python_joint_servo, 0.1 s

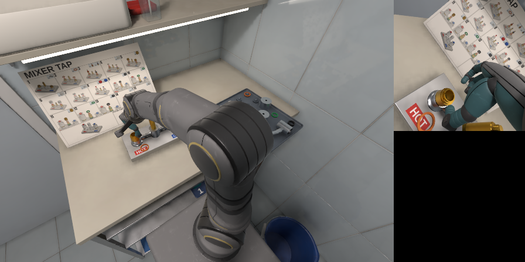R joints -36 0 -29 119 6 24 -9, 480 74 96, 0 0 -100, 98 19 0, 32, tips 13 8 93, 13 69 93, 5 37 63. Torso joints 464. Base. Head -34 50. Camera 3 115 592, 53 -36 -76, -56 -83 0
arm.servo_j([-0.636, -0.002, -0.510, 2.084, 0.102, 0.419, -0.149])
arm.gripper.move(0.032)
arm.move_thumb(0.013, 0.008, 0.093)
arm.move_index(0.013, 0.069, 0.093)
arm.move_middle(0.005, 0.037, 0.063)
torso.move(0.464)
base.move(0.000, 0.000, 0.000)
head.move(-0.600, 0.871)

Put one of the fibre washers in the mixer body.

arm.servo_j([-0.647, -0.033, -0.451, 2.114, -0.315, 0.441, 0.441])
arm.gripper.move(0.029)
arm.move_thumb(0.013, 0.011, 0.091)
arm.move_index(0.013, 0.068, 0.091)
head.move(-0.602, 0.872)
